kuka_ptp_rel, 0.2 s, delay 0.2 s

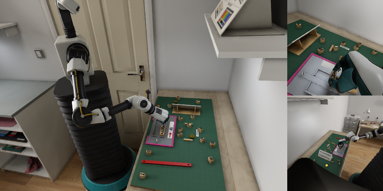R joints -16 44 113 24 -53 58, 419 -391 75, 18 29 -94, 87 -50 1, 10, tips 15 29 124, 15 64 125, 7 45 63, -10 43 56, -22 42 51. Torso joints 459. Base. Camera 118 -1195 789, 20 83 -52, 96 -28 -9

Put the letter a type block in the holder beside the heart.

PTP_REL {A1 0.52, A2 -0.44, A3 -0.53, A4 0.13, A5 -0.06, A6 -0.65}
GRIP(0.0)
